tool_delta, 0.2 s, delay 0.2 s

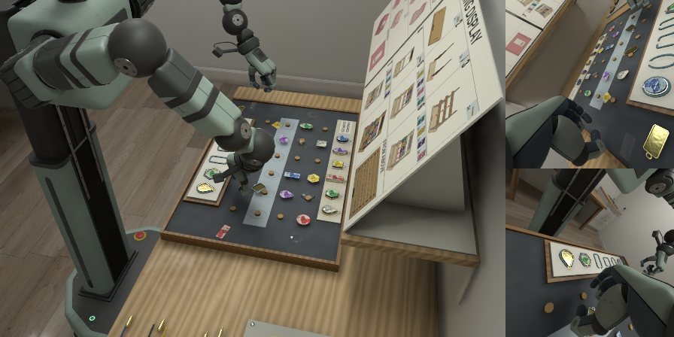R -53 748 810, 1 100 -2, -37 2 93, 21, tips 14 16 90, 14 63 91, 5 37 62, -9 34 55. L 8 722 1180, 0 100 0, -80 0 61, 7, tips 15 -25 91, 15 -54 92, 5 -36 63, -8 -34 55. Base. Camera 805, -2 65 76, 100 3 0

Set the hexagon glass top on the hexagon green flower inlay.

R476441501501501572501t500500500i500500500m500500500r500500500 L500500500500500500501t500501500i500500500m500500500r500500500 B500500500
